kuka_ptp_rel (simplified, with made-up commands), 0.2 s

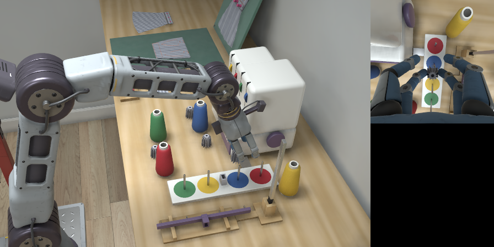R joints -6 10 97 0 53 91, 882 58 131, 33 3 -94, 9 -100 0, 46, tips 18 -31 147, 18 31 147, -18 20 150, -18 -19 150. Torso joints 151. Camera 560 -707 944, 16 73 -66, 98 -21 -1

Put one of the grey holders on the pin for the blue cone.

PTP_REL {A1 0.45, A2 0.83, A3 0.14, A4 0.19, A5 -0.93, A6 -0.38}
GRIP(46.0)
